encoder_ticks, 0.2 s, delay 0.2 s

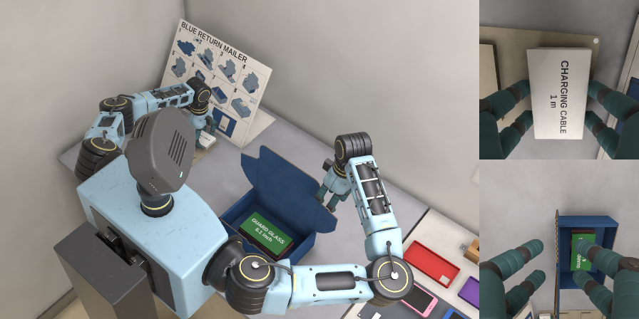R joints 79 50 -67 106 90 -101 -124, 463 -184 273, 1 10 -99, -100 2 0, 30, tips 19 -23 131, 19 23 131, -19 23 131, -19 -23 131. L joints 57 46 -70 58 73 -75 -166, 546 389 24, 0 1 -100, 100 7 0, 50, tips 19 33 131, 19 -33 131, -19 -33 131, -19 33 131. Torso joints 801. Base. Camera -309 -546 1410, 48 43 -77, 66 -75 0
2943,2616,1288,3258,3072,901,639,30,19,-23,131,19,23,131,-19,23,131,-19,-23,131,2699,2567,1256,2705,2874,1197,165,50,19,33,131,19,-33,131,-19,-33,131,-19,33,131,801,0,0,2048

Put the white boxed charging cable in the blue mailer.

2943,2617,1288,3259,3072,901,639,29,19,-22,130,19,23,131,-19,23,131,-19,-23,131,2704,2583,1262,2732,2879,1184,173,35,19,25,129,19,-19,128,-19,-19,128,-19,20,128,801,0,0,2048
